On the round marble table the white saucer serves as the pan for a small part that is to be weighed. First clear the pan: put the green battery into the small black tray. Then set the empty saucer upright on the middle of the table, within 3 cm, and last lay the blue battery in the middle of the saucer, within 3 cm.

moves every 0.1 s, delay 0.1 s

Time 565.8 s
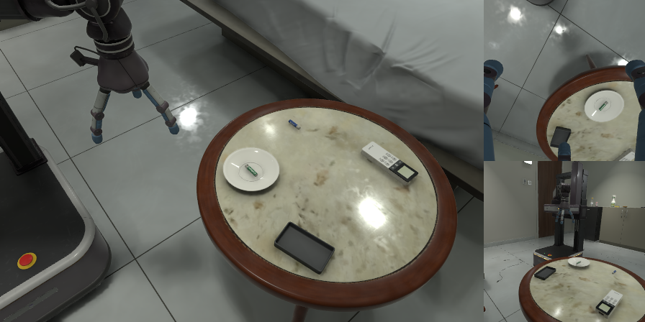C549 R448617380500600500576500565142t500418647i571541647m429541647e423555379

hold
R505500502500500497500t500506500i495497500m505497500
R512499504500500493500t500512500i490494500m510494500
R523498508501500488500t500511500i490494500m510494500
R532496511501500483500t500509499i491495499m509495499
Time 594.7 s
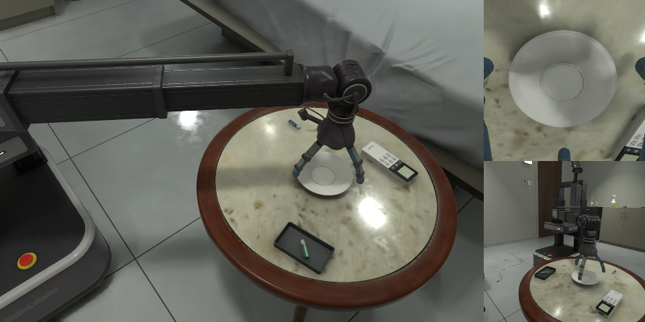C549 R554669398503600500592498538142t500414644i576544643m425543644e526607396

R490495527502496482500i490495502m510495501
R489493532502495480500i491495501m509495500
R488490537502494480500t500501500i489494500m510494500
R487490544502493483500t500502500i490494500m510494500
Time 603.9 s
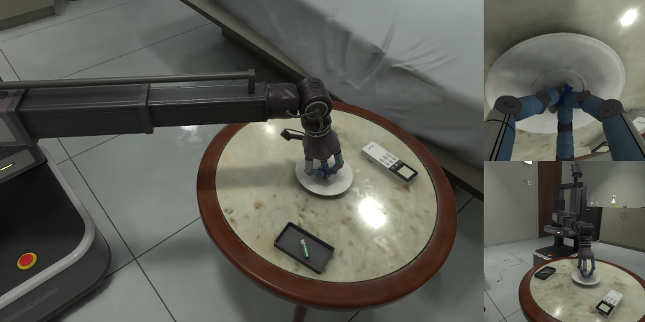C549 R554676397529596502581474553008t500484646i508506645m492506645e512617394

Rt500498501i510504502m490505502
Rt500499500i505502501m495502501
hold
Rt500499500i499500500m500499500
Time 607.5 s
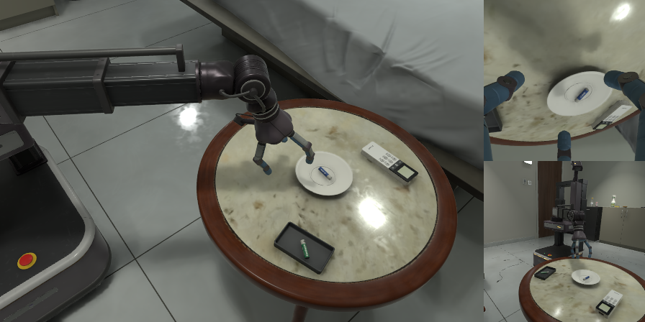C549 R527659395537593503578467553100t500442647i550529647m450529647e479602391

hold
hold
hold
hold
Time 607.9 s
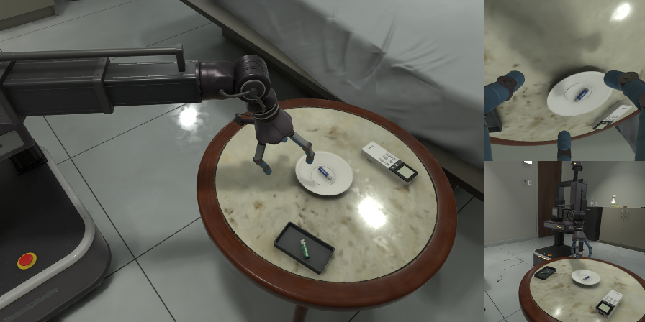C549 R527659395537593503578467553100t500442647i550529647m450529647e479602391

done
